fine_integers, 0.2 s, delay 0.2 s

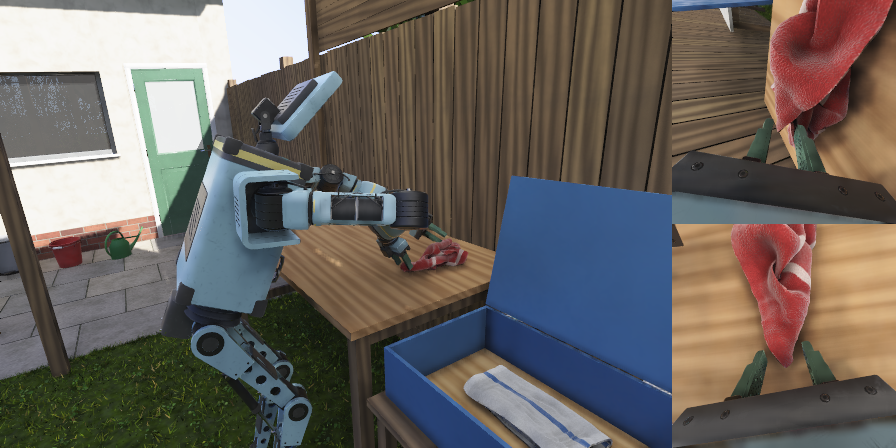R 537 -65 240, 49 10 -87, 20 -98 0, 50. L 752 7 277, 51 -73 -46, -5 51 -86, 30. Base. Camera -134 -1177 776, 34 90 -28, 93 -37 -6
53696,-6511,23988,-29699,-3034,-7964,4950,75239,662,27737,-4195,23235,-13053,3035,0,0,0

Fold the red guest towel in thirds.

54509,-6389,22480,-29711,-3054,-7975,4950,76193,-735,27612,-4202,23228,-13035,3035,-5,2,-1
